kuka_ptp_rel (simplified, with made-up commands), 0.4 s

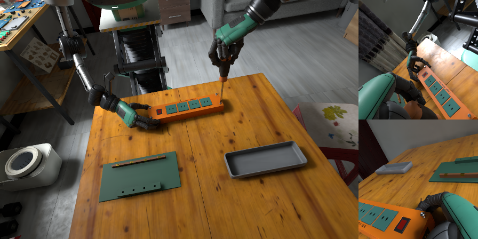R joints 15 13 -27 87 69 -41 4, 468 48 704, -20 81 -55, 97 24 0, 68, tips 15 7 124, 23 90 125, 7 89 125, -10 43 56, -22 42 51. L joints 114 70 -115 88 135 -74 -90, 475 316 901, 3 -4 -100, 11 99 -3, 24, tips 14 -27 124, 23 -65 125, 6 -67 126, -10 -43 56, -21 -38 54. Torso joints 217. Base. Camera 961 143 1237, -64 0 -77, 13 99 -10

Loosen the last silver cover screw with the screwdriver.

R: PTP_REL {A1 -0.02, A2 -0.09, A3 -0.03, A4 -0.39, A5 0.25, A6 0.11, A7 -0.40}
R: GRIP(52.8)
L: PTP_REL {A1 -3.68, A2 -17.80, A3 -0.07, A4 -16.96, A5 -4.01, A6 -25.59, A7 -38.35}
L: GRIP(9.4)
SET_torso({t1 1.5})
